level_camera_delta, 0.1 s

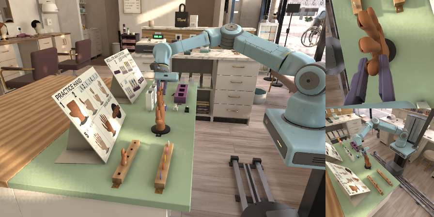R -13 329 941, -9 82 -57, -99 1 16, 17. Base. Camera 514, 0 40 92, 100 0 0

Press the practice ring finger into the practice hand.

R500499500500500499515 B500500500
